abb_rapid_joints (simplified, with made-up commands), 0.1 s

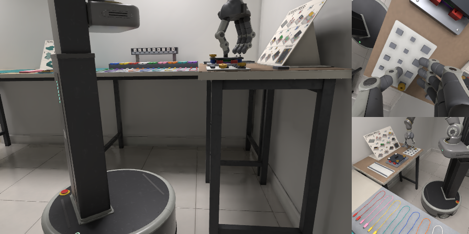R joints 36 32 -1 114 -10 40 -36, 456 -295 930, 0 -1 -100, 98 -19 0, 38, tips 0 -32 176, 30 29 178, 0 29 179, -30 29 178. Torso joints 814. Base. Camera -254 -997 909, 51 82 -26, 85 -53 -2
MoveAbsJ [36.0,31.9,-0.6,113.6,-10.1,39.8,-36.2], v10, fine, tool0;
g_MoveTo 37.9;
Set_thumb [0.0,-31.7,175.7];
Set_index [30.3,29.0,177.7];
Set_middle [0.0,29.5,178.5];
Set_ring [-30.3,29.2,177.8];
Set_torso [814.5];
Set_base [0.0,0.0,0.0];

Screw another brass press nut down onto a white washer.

MoveAbsJ [45.1,32.8,5.2,112.2,-15.5,40.5,-59.6], v400, fine, tool0;
g_MoveTo 38.3;
Set_thumb [0.0,-32.6,175.5];
Set_index [30.3,28.8,177.8];
Set_middle [0.0,29.8,178.3];
Set_ring [-30.3,29.3,177.7];
Set_base [0.2,0.0,0.0];
